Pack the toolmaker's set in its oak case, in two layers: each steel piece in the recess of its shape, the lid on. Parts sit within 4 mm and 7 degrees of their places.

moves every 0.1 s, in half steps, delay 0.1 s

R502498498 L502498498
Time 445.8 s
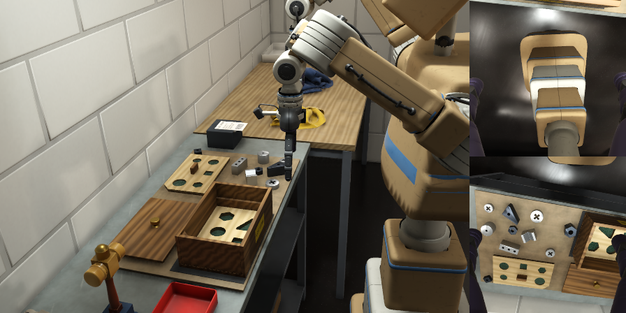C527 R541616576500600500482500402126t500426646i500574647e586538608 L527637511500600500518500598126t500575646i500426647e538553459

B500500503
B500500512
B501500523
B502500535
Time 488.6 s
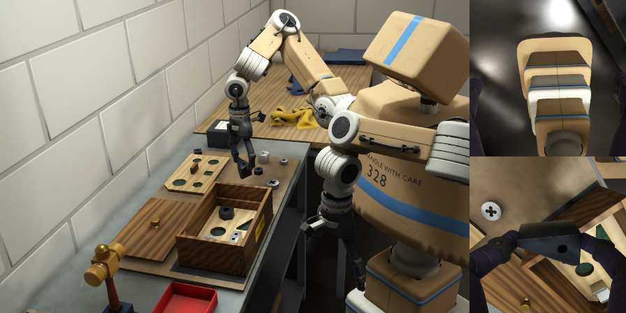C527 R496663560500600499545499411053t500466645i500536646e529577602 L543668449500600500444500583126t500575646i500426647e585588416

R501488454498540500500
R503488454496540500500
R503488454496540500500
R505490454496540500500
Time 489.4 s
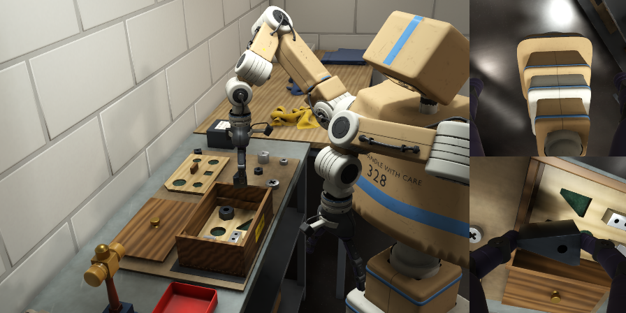C527 R497661540499600497489497401053t500466645i500536646e522573589 L543668449500600500444500583126t500575646i500426647e585588416

R513516451496540500500e464514470
R513532455496538498500
R510562467498528498500
R507584482498516500500
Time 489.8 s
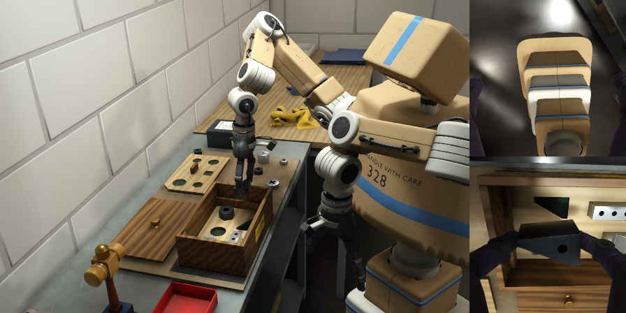C527 R498667530498600496462496408053t500466645i500536646e514576582 L543668449500600500444500583126t500575646i500426647e585588416

R508580493e450546477
R504556500e459546493
R504528502e478530499
hold
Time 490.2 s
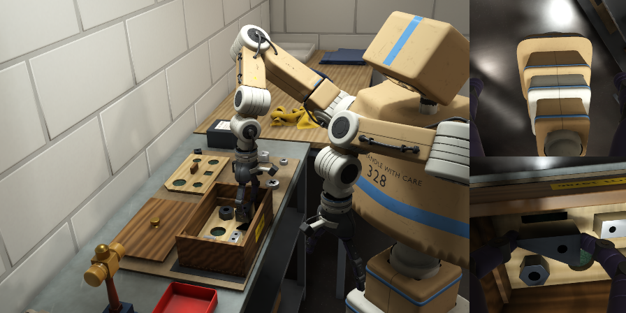C527 R499683529498600496458495410053t500466645i500536646e506584578 L543668449500600500444500583126t500575646i500426647e585588416

hold
hold
R502506502
R502516504
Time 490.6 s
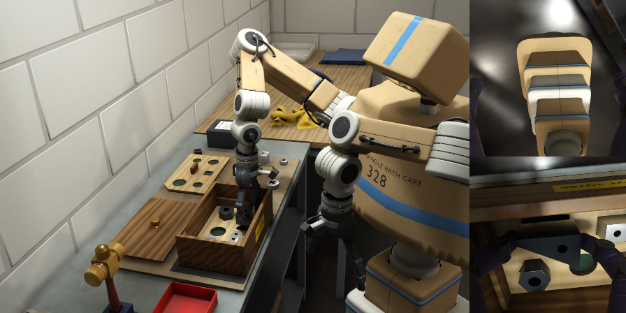C527 R499684529498600495458495409053t500466645i500536646e506584579 L543668449500600500444500583126t500575646i500426647e585588416

R502520504
R502518502
R502514500
R504512498
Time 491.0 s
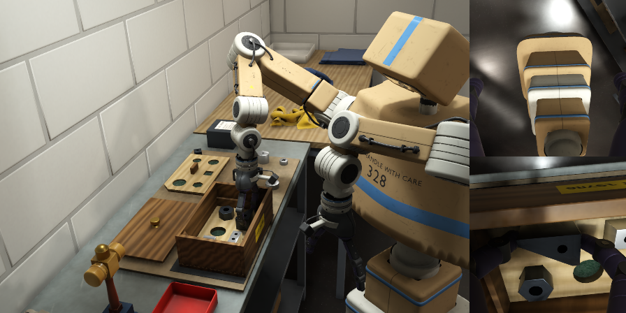C527 R499688530498600495458495409053t500466645i500536646e504587578 L543668449500600500444500583126t500575646i500426647e585588416

R504506500
hold
hold
hold
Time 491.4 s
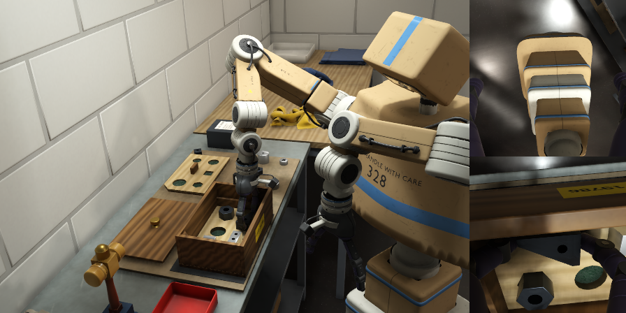C527 R499691530498600495458495409053t500466645i500536646e503588577 L543668449500600500444500583126t500575646i500426647e585588416

Rt500520495i500470492
Rt500501500i500499500
Rt500498500i500502500
R502492500t500496500i500504500
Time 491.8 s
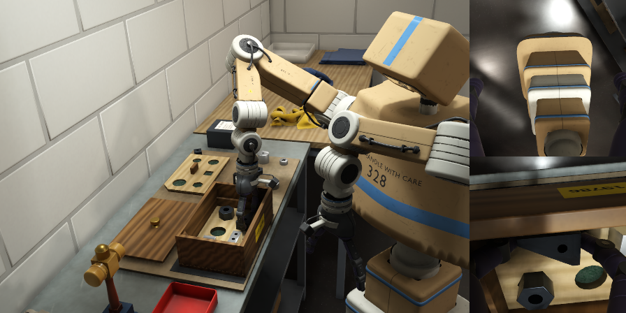C527 R499691530498600495458495409057t500464646i500538647e503588577 L543668449500600500444500583126t500575646i500426647e585588416

R502476500t500497500
R502454500i500502500
R502426506t500498500i500501500
R499408516t500504501i500495500
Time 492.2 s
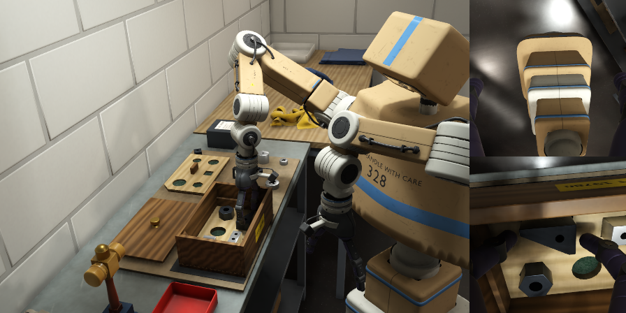C527 R499682530498600495458495409063t500461646i500540647e507583581 L543668449500600500444500583126t500575646i500426647e585588416

R491418547502498500500
R483436579502496500500
R481464601502494500500t500504499i500493499
R483484609502494500500t500500499i500498500e539530580
